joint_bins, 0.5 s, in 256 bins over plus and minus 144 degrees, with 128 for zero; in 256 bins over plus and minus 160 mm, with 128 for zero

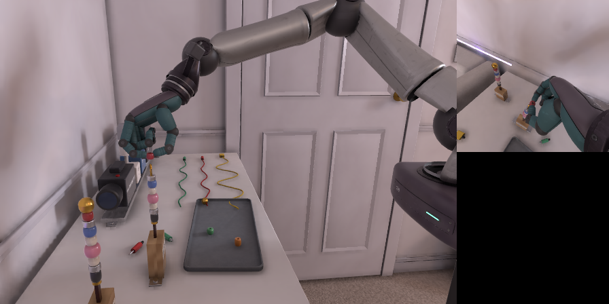R joints 47 52 63 82 -18 36 -4, 651 41 228, -11 41 -90, 97 25 0, 2, tips 18 34 106, 18 58 108, 7 44 67, -10 41 60, -22 40 54. Torso joints 627. Base. Camera 507 572 401, 1 -96 -28, -100 -1 0

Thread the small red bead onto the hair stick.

128 129 127 129 128 127 128 0 128 128 128 128 128 128 128 128 128 128 128 128 128 128 128 128 128 128 128
